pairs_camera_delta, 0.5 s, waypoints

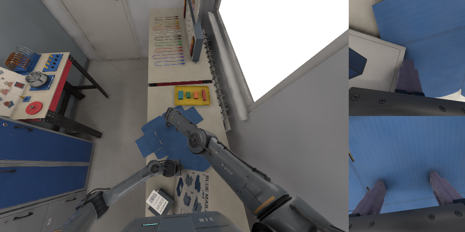R -12 65 959, -3 34 94, -85 49 -21, 86. L 48 354 810, 38 32 87, -5 -93 37, 0. Base. Head -4 67. Camera 925, 0 -39 -92

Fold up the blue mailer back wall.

R: position x=+1 y=+6 z=+5 rotation rx=+0.3 ry=-0.4 rz=+0.1 grip=+1 | L: position x=-1 y=+8 z=-3 rotation rx=-0.3 ry=+0.2 rz=+0.3
